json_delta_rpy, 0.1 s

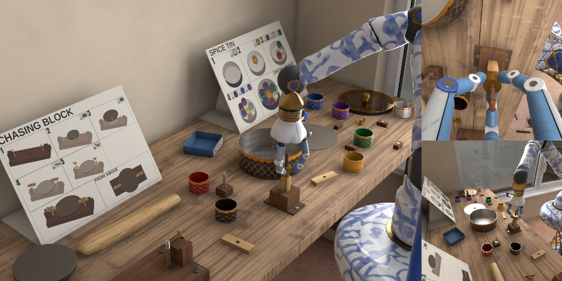R 444 88 120, 1 1 -100, -100 7 -1, 21, tips 0 -18 146, 17 10 147, -16 9 146. Base. Camera -612 959 941, 75 -45 -48, -52 -85 -1

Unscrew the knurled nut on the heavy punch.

{"arm": {"grip": 0.05, "thumb": {"thumb_x": 0.0, "thumb_y": -4.1, "thumb_z": 2.0}, "index": {"index_x": 6.1, "index_y": 4.1, "index_z": 3.2}, "middle": {"middle_x": -5.1, "middle_y": 2.0, "middle_z": 3.2}}}
